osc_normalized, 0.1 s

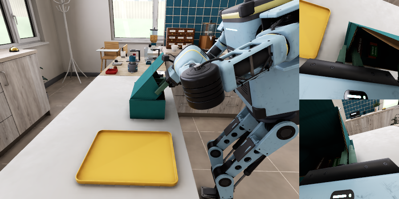R 483 -85 121, 99 12 -7, 12 -99 -2, 2. L 448 131 143, 65 7 -76, 13 -99 2, 18. Base. Camera 386 850 430, 12 -90 -42, -99 -14 1

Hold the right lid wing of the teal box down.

[0.000, 0.000, 0.000, 0.000, 0.000, 0.000, 1.00, -0.066, -0.010, 0.015, -0.015, 0.113, -0.001, 0.67, 0.000, 0.000, 0.000]
